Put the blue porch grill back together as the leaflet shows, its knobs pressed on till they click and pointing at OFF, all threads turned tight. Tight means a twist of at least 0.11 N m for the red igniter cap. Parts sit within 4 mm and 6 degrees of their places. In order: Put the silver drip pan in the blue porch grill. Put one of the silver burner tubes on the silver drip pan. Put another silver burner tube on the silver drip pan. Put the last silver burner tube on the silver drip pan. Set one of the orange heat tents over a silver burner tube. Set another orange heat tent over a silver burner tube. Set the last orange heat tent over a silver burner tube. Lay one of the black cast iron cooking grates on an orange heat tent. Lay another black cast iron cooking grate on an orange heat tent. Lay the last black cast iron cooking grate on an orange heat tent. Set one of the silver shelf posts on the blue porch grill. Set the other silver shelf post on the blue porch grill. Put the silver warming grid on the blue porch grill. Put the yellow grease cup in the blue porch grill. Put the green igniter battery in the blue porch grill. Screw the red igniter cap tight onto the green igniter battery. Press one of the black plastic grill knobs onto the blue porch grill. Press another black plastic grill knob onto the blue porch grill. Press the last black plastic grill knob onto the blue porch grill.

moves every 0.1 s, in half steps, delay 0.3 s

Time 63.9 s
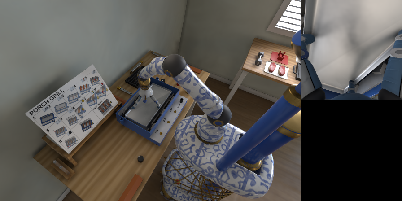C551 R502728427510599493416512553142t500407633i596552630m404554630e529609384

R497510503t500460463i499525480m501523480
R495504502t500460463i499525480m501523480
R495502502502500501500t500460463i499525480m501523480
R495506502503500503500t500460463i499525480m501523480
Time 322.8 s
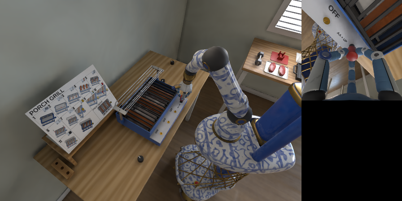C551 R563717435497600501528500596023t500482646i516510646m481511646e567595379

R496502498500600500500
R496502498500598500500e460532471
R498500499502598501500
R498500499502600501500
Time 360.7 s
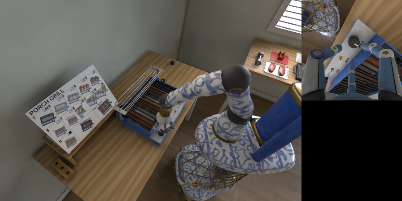C551 R527711377501600504414499550057t500464647i533518647m469518646e576589350

R541498621500534500500
R539498616500532500500
R532500596503526499500
R524502573503520499500
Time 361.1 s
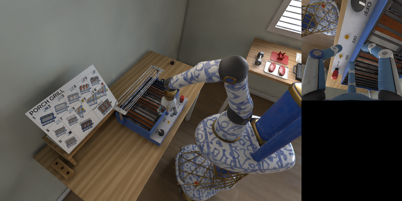C551 R536710403503600503429500570056t500464647i532518647m469518646e573590361

R520500562502518501500
R522500568502520501500
R530502588500526500500e473526543
R537502609501530498500e469534559
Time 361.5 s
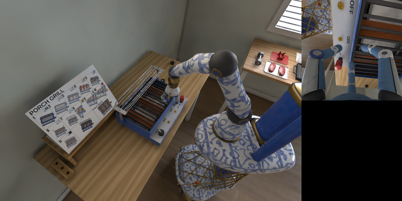C551 R542710422503600502443500582056t500464647i531518647m469518646e569592370

R539502620503532499500e473538571
R540502623502534501500e479542578
R541502621502534501500
R539504616503534499500
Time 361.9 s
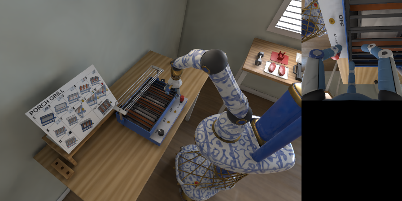C551 R549710443504600501461500592056t500464647i531518647m469518646e563599382

R530512590503526499500
R520522560502516501500
R509516530502508501500
hold
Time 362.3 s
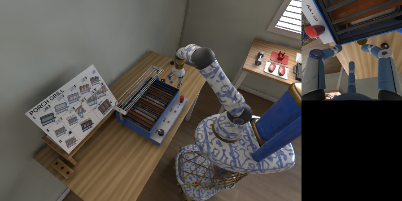C551 R557711468505600501485500599056t500464647i531518647m469518646e561609399

R498500499
hold
hold
B500497500
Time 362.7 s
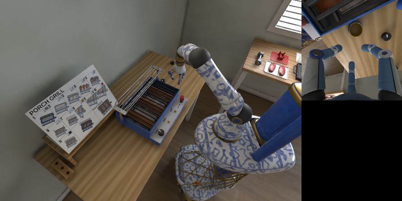C551 R559714474505600501491500600056t500464647i531518647m469518646e561612402

B499491500
B497484500
B496478501
B496473501
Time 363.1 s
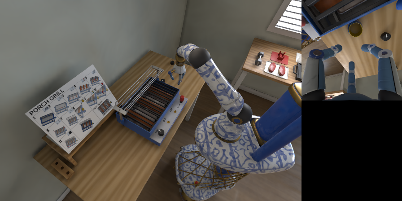C551 R559714475505600501490499600056t500464647i531518647m469518646e561612404

R500500500 B495468501
B494463501
B493459501
B493456501
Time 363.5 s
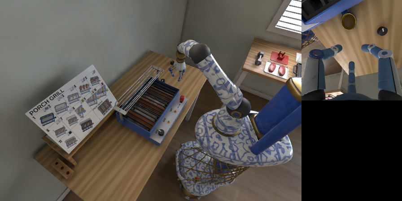C551 R561714487505600501490499600056t500464647i531518647m469518646e563612415

B493453501
B493451501
B492451501
B492452501
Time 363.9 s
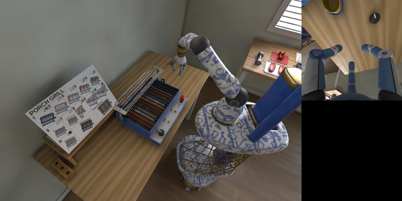C551 R564714502505600501490499599056t500464647i531518647m469518646e566612428

B492452501
B493453501
B494456501
B494460501
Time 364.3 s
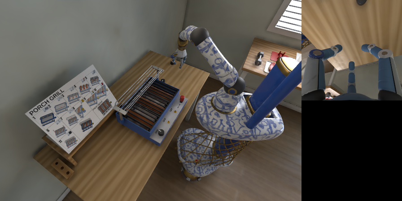C551 R568714526505600501490499599056t500464647i531518647m469518646e571612454

B494465501
B495469500
B496474500
B497480500
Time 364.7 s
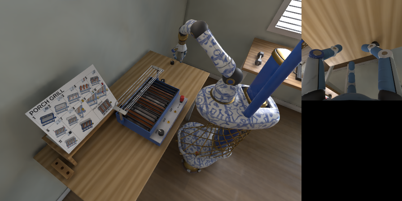C551 R571714543505600501489500599056t500464647i531518647m469518646e574612472

B498487501
B499493500
hold
hold
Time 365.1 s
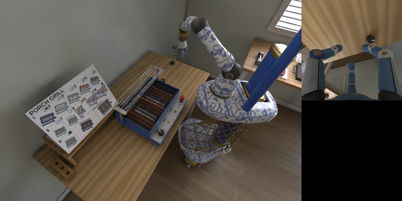C551 R573714552505600501489500599056t500464647i531518647m469518646e576612481

hold
R498506504500482500500
R495512511498462499500
R491518516497442501500
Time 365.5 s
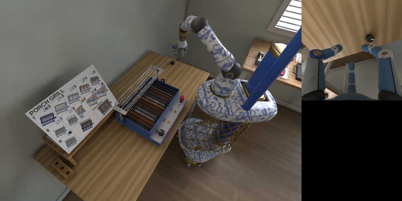C551 R573714553505600501489499599056t500464647i531518647m469518646e576612481

R490524520497424501500
R488530523496410500500
R486532524496402500500
R485532526497400503500
